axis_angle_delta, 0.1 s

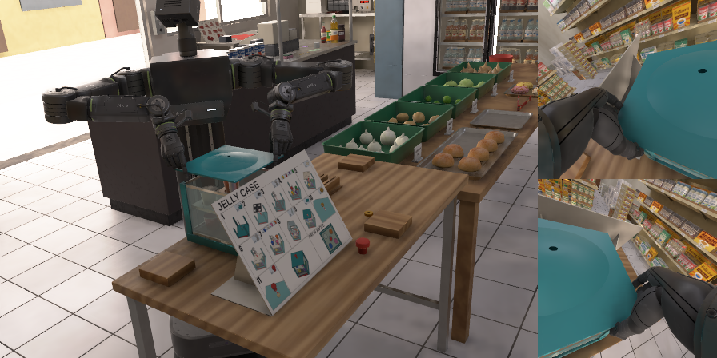R 461 -49 234, 1 25 -97, 100 1 1, 42, tips 10 2 104, 11 76 105, 5 38 53, -9 36 47, -18 35 43. L 460 209 235, 0 -26 -97, -100 -1 0, 40, tips 9 -4 104, 11 -76 106, 6 -38 53, -8 -36 47, -18 -35 43. Base. Camera 1929 5 763, -92 12 -37, 16 98 -8

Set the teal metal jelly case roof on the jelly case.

right position: 0.0 0.2 -0.2; rotation: 0.37 -0.86 -0.36 0.1; gripper: 2.7; thumb: 0.6 0.6 0.1; index: 0.2 -0.7 0.1; middle: 0.0 0.0 0.0; ring: 0.0 0.0 0.1; little: 0.0 0.0 0.0
left position: 0.0 -0.2 -0.2; rotation: -0.19 -0.06 -0.98 0.2; gripper: 2.7; thumb: 0.5 -0.4 0.1; index: 0.2 0.4 0.1; middle: 0.0 0.1 0.2; ring: 0.0 0.1 0.2; little: 0.0 0.0 0.0
base: 0.0 0.0 0.0
